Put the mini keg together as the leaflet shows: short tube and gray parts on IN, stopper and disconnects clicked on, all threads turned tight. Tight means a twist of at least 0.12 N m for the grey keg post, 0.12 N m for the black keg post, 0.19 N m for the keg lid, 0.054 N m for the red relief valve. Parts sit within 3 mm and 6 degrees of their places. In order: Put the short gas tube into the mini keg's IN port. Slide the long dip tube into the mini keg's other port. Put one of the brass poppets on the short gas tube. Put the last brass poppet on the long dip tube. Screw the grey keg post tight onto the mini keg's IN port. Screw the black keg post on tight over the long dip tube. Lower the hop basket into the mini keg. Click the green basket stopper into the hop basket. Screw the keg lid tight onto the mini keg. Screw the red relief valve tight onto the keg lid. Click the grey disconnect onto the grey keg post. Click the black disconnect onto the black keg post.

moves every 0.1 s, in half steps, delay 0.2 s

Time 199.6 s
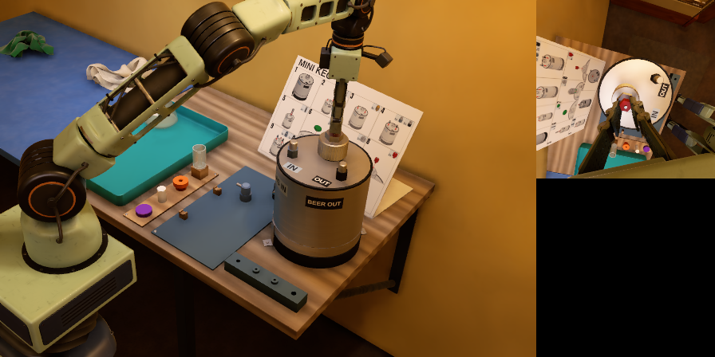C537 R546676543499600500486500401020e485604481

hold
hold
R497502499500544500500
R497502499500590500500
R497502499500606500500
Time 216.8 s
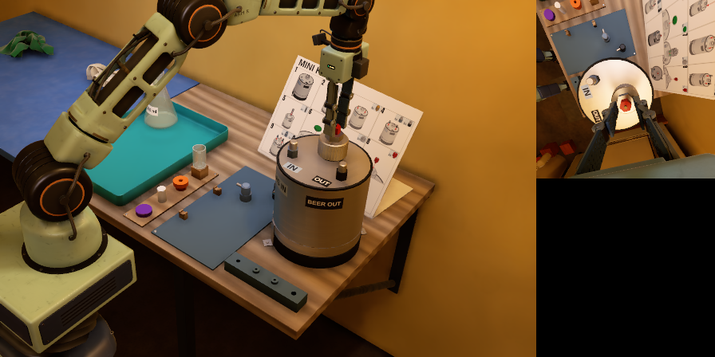C537 R546678543500600500555500584034e474599494

R500500500500396500500
R500500500500394500500
R498500501500396500500
R499500498500396500500
R500500500500396500500
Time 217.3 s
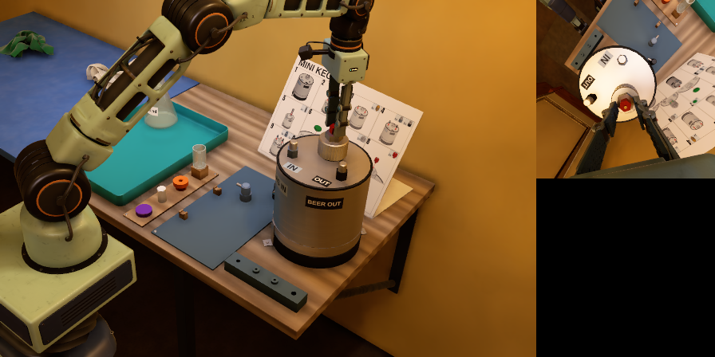C537 R546678543500600500459500591034e477599490

R500500500500394500500
R500500500498396501500
R500502500498396501500
R500502500500398500500
R500500500501402502473e516510482
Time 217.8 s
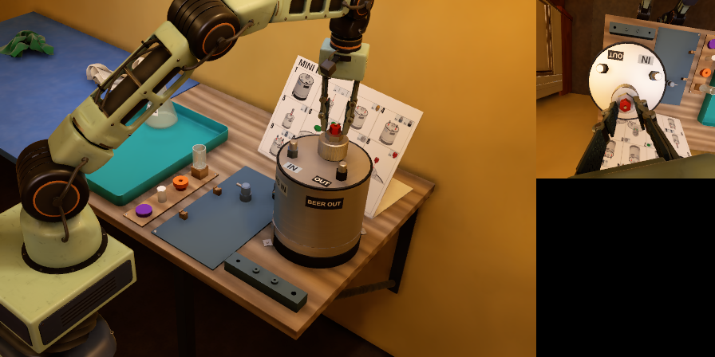C537 R546677543500600500401500516034e480600487

R500500500500440500500
R500500500500484500500
R498498501500522500500
R498498501500548500500
R498498501500574500500
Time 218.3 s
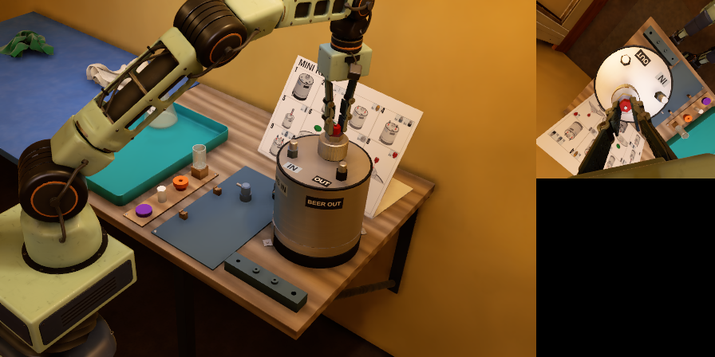C537 R546678543500600500407500464021e482602484

R498498501500592500500
R498498501500598500500
R498498501500598500500
R498498501500598500500
R498498501500600500500
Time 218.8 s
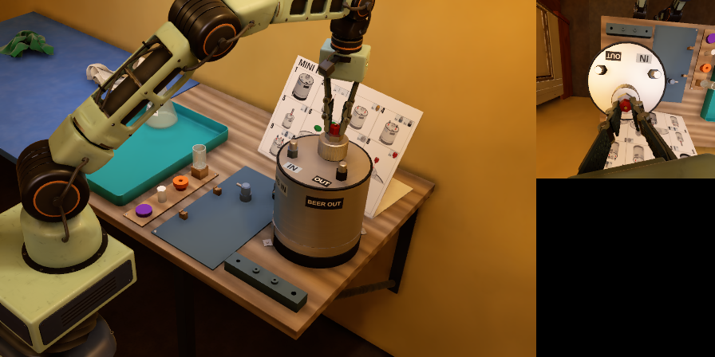C537 R546678543500600500408500539020e480600487

R500498500500600500500
R500498500500598500500
R500498500499600498500
R500498500499600498500
R500498500500600500500e493498508
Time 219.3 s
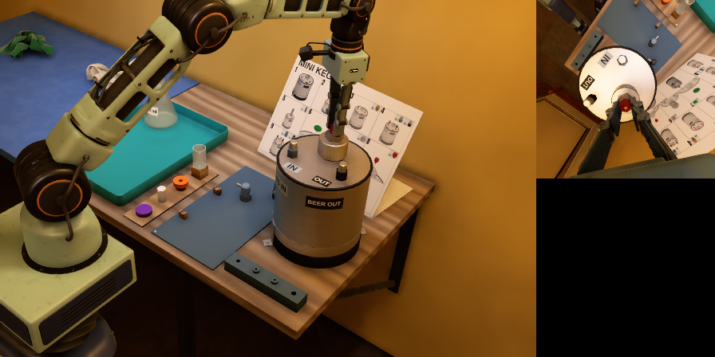C537 R546678543499600500478500598020e477599491

R500498500500598500500
R500498500499598498500
R500498500499594498500
R500498500500574500500
R500498500500552500500
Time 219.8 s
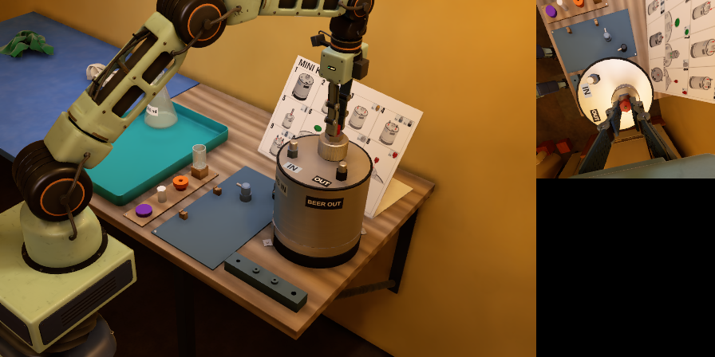C537 R546678543500600500566500575020e474599494

R500496500500542500500
R499496498500536500500
R499496498498522501500
hold
hold
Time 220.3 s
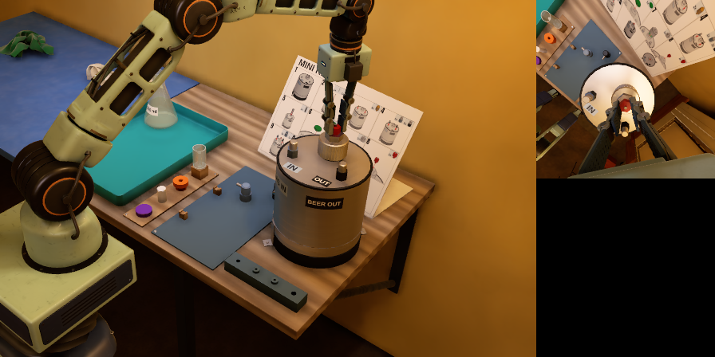C537 R546678543500600500592500539020e472599496

R499496498500500500500
hold
R499496498500500500514
hold
R500500500498486501500
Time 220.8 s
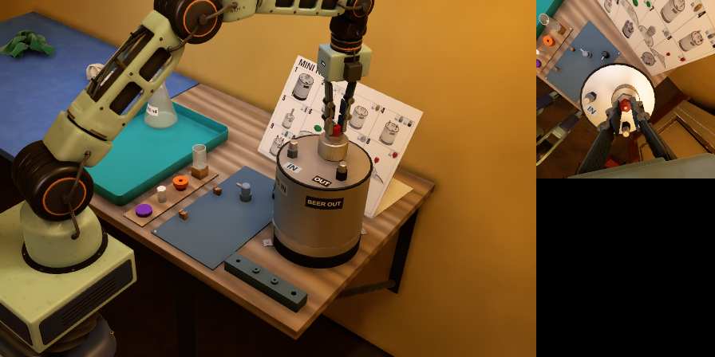C537 R546678543500600500593500537020e472599497

R501504502498464501500
R500502500500440500500
R499498498500418500500
R500500500500406500500
R501502502500402500500
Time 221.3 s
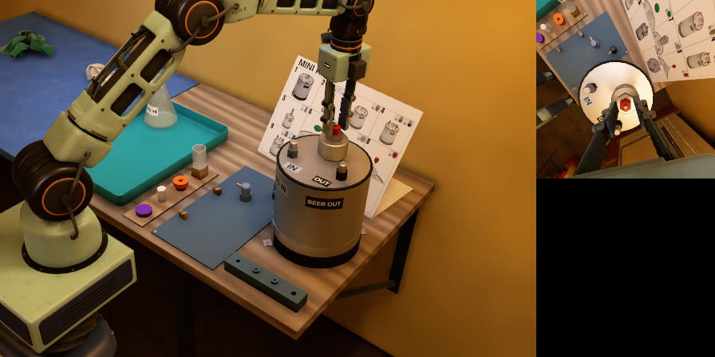C537 R546678543500600500575500566034e473599496

R500502500500402500500
R497500499500400500500
R500500500500402500500e515504480
R500500500498402501500
R500500500499402503500
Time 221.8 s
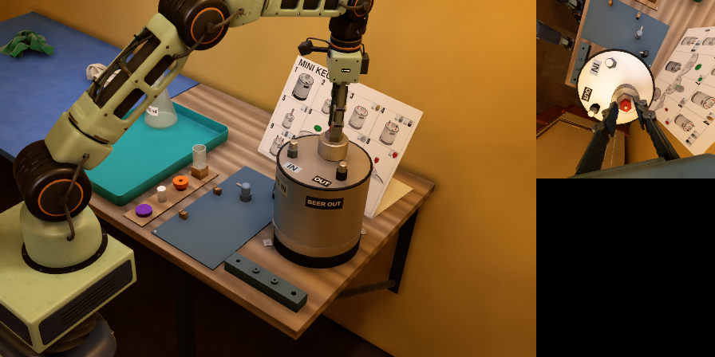C537 R546678543500600500491500600034e475599492

R498500501501402502500
R500500500500424500473
R500500500500464500500
R500500500500504500500
R500500500500536500500
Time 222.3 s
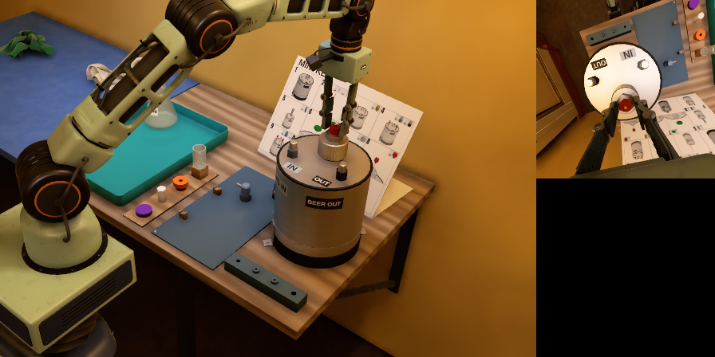C537 R546678543500600500422500563032e479600488

R498500501500554500500
R500500500500486500500
hold
hold
hold
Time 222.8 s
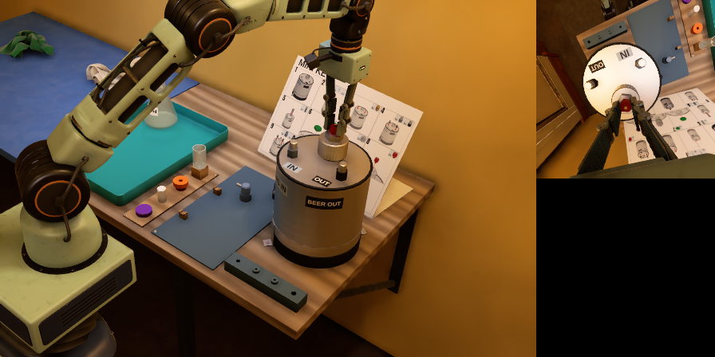C537 R546678543500600500425500567021e478600489

hold
R500500500500508500500
R500500500500512500500
R500500500500512500500
hold
hold
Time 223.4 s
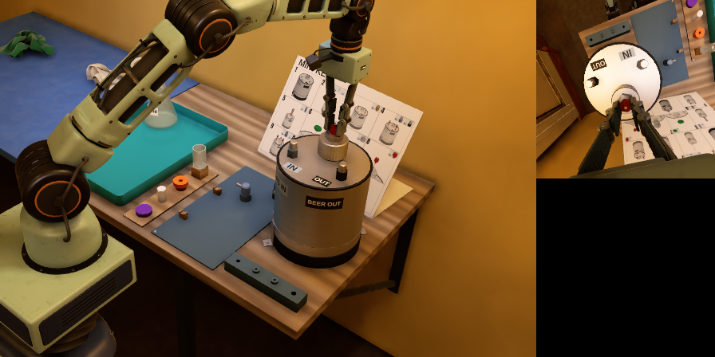C537 R546678543500600500426500567020e478600488

R500500500500506500521
hold
hold
hold
hold
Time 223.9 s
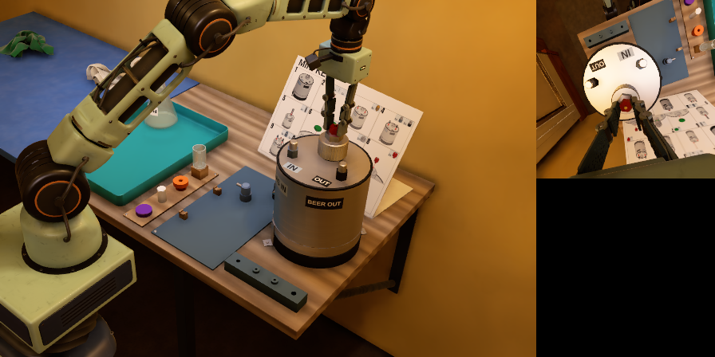C537 R546678543500600500428500569031e478600488

hold
R500492500
R498484501500502500503
R489478501500504500500
R479474499500508500504
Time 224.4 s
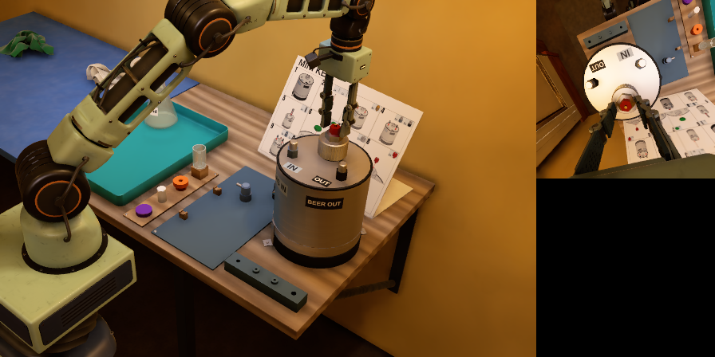C537 R546677543500600500429500570042e478600489

R458474496500516500500
R440480495500524500500
R427490495500528500500
R417496493500534500500
R414500492500536500500
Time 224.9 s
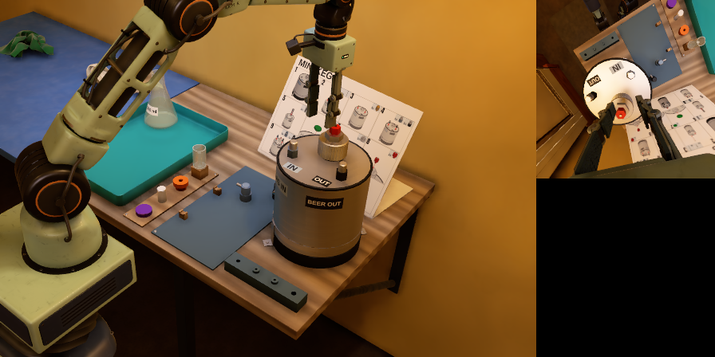C537 R535671542500600500440500580046e471592486

R416504495501534502500
R429518505501534502500
R444534513498536501500
R458552524498536501500
R471564532501534502500
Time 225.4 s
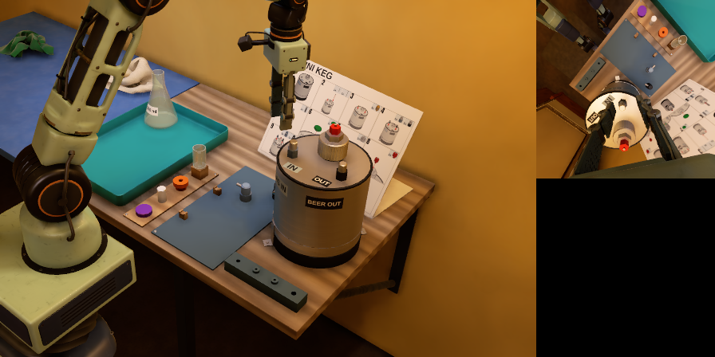C537 R514674542501600500470500595046e455581482

R479572534501534502500
R482576537500534500500
R484576541500534500500
R484576541500536500500e521528539
R483576539502536499500
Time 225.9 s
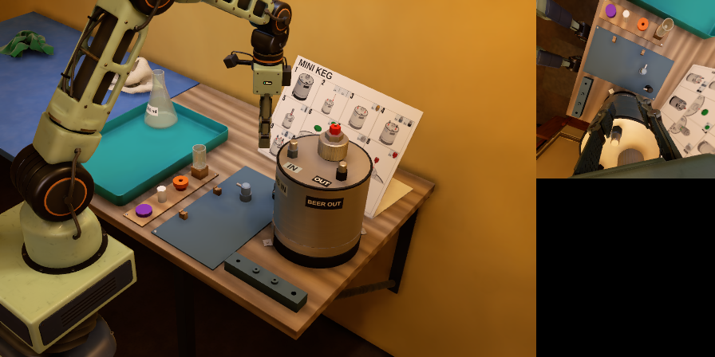C537 R507692551500600500503500600046e456584489

R483576539502534499500
R481576540502534499500
R483574539502534499500
R484574536502534499500
R484574536502534499500
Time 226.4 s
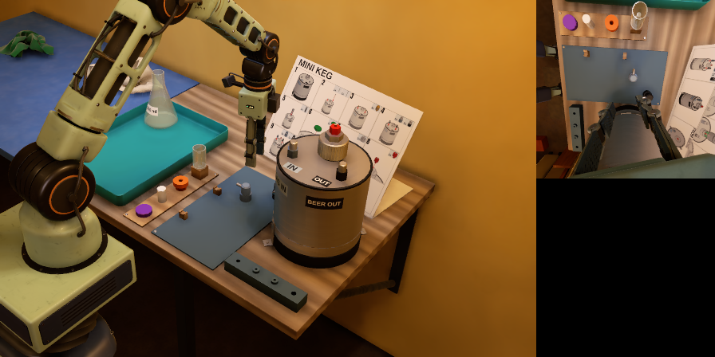C537 R502714562500600500536500593046e460593502

R485566534499530498500
R487554528500526500500
R492538519502518499500
R496524511502510499500
hold
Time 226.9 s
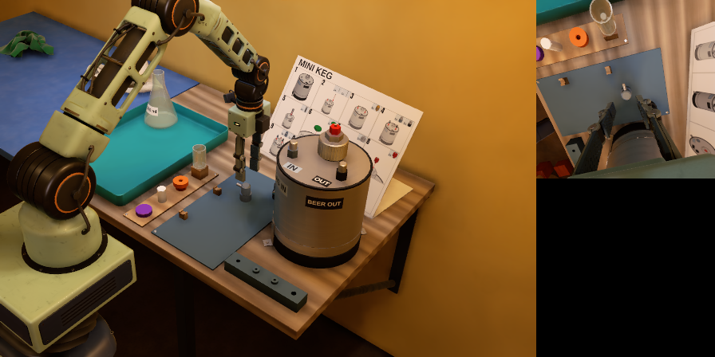C537 R498731571500600499561501580046e461604515

hold
hold
R500500500
R500502500500500500492
R500506500
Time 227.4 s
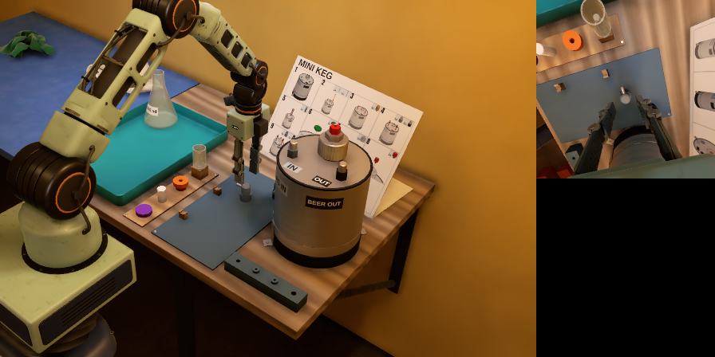C537 R498733572500600500563500578046e460606517

R498512501500500500492
R498522501500498500500
R499530498
R499534498500498500500
R500534500500498500500
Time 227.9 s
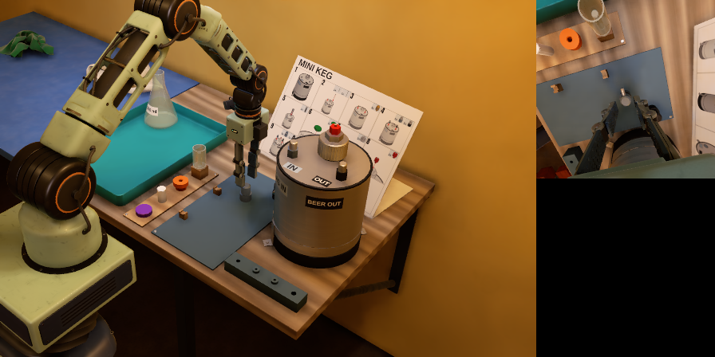C537 R497737572500600500562500578036e461608518

R500530500
R500524500
R500516500
R500510500
hold
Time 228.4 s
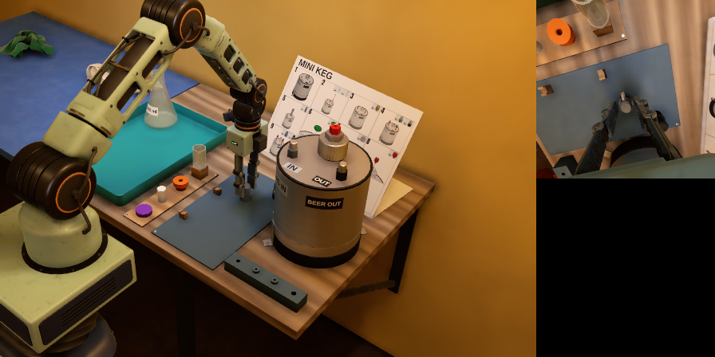C537 R497745572500600500561500579036e463613520

R500502500
R500500500500500500473
hold
hold
hold
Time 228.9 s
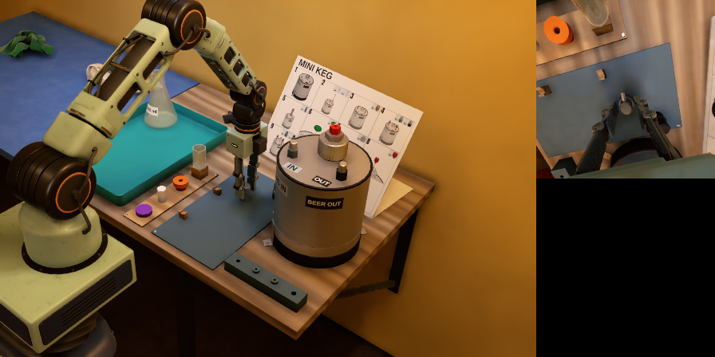C537 R497746572500600500561500579032e463614521

hold
hold
hold
hold
R500494500
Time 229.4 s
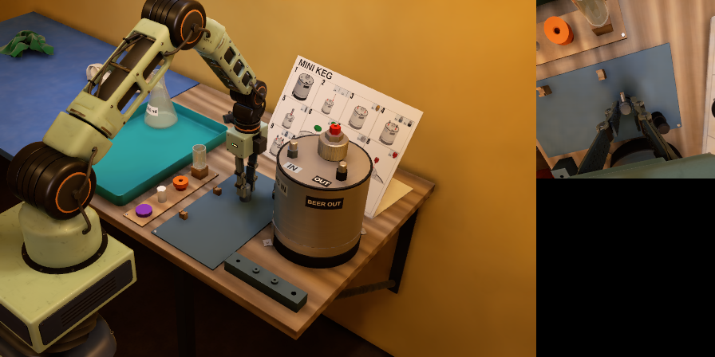C537 R497746572500600500561500579023e463614521

R500486500
R502472499500496500500
R503456496500492500500
R506436490500482500500
R511422486500468500500e502456457
R517408481498456501500e506452446
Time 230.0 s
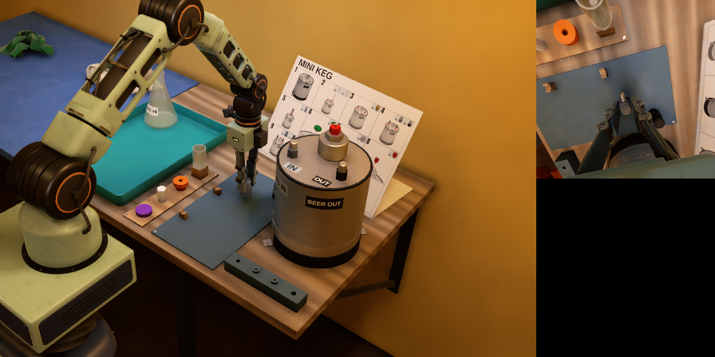C537 R498740572500600500559500581023e462610519

R520400477498450501500
R519398475498448501500
R519396475498446501500
R520396477498444501500
R522398476500444500500
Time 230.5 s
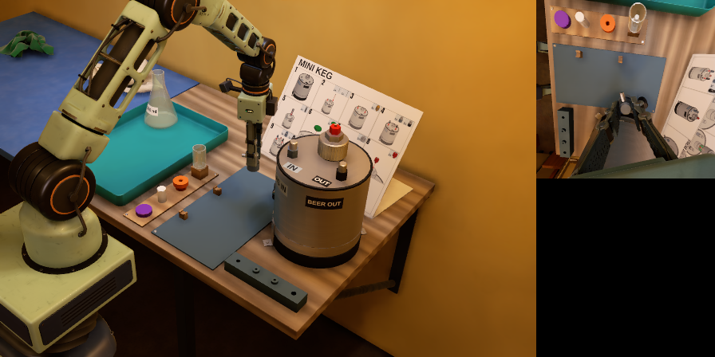C537 R502715566501600500522500598023e462596505

R522398476501444502500
R521400475499446503500
R526410470498446501500
R533422462500444500500
R542448449500446500500
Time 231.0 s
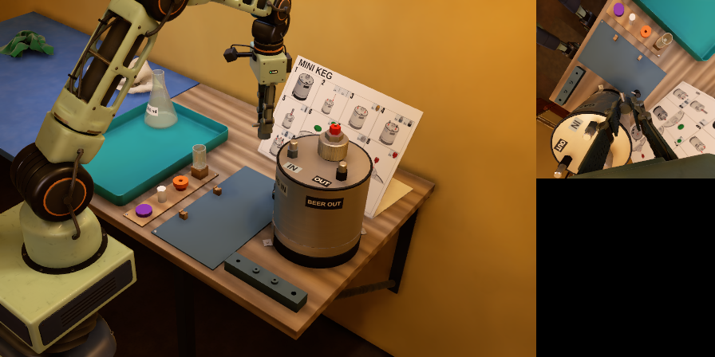C537 R508686559500600501470499595023e459587492

R551470438498448501500
R551492440498454501500
R543506451499464498500
R527512467499478498500
R512510483499488498500
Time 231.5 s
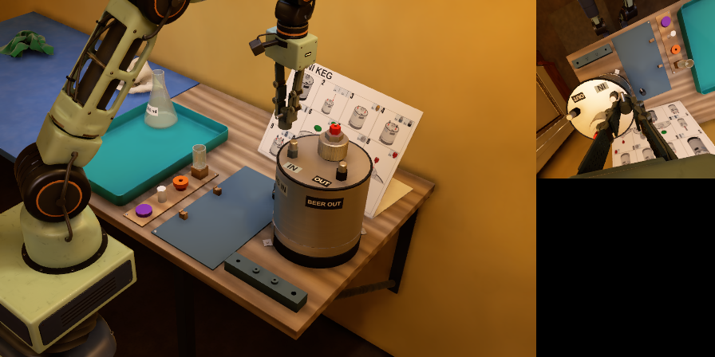C537 R520673545500600501428499569023e462585482

R505506496
hold
hold
hold
hold
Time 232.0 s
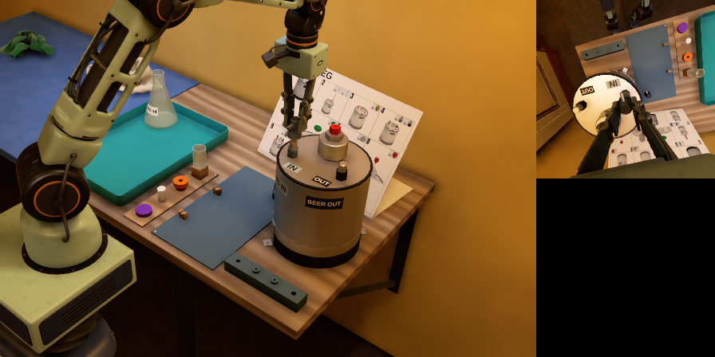C537 R524675541501600500421500561023e463585480

R500504500501500502500
R499506498
R499508498
R499510498
R499512498
R499512498
